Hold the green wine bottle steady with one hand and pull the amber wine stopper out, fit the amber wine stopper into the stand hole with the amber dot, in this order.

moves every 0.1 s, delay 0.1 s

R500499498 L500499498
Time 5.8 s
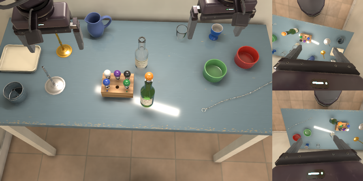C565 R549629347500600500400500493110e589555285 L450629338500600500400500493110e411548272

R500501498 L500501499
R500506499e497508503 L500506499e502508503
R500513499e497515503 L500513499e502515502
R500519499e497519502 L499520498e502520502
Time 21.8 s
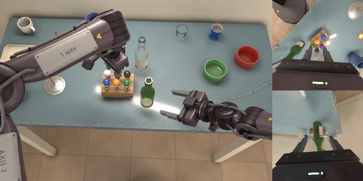C565 R526704332427553543450500413080e619613268 L480686352500600500432500574036e435598293

hold
hold
hold
hold
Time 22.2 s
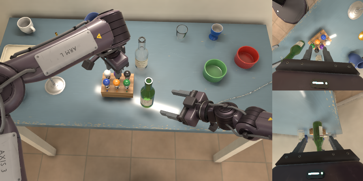C565 R526704332427553543450500413080e619613268 L480687352500600500432500574036e435598293

done
